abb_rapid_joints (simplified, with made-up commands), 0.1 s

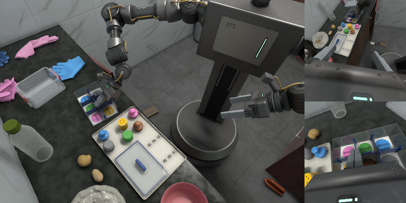R joints 57 71 -77 117 -38 -62 -51, 556 -487 56, 73 -33 -60, -41 -91 0, 1. L joints 83 42 -55 135 -64 1 -99, 433 61 283, 18 -78 -59, -92 7 -38, 110. Torso joints 691. Camera 896 26 848, -50 -30 -81, -51 86 0
T_ROB_R: MoveAbsJ [57.3,71.0,-76.6,116.8,-38.0,-61.6,-51.1], v10, fine, tool0;
T_ROB_R: g_MoveTo 0.8;
T_ROB_L: MoveAbsJ [82.8,41.8,-55.4,134.8,-63.5,1.3,-98.8], v10, fine, tool0;
T_ROB_L: g_MoveTo 110.0;
Set_torso [691.3];

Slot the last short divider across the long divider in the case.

T_ROB_R: MoveAbsJ [56.2,71.0,-77.3,116.1,-34.2,-61.4,-53.8], v60, fine, tool0;
T_ROB_R: g_MoveTo 0.0;
T_ROB_L: MoveAbsJ [82.8,41.7,-55.5,134.6,-63.6,1.3,-98.9], v10, fine, tool0;
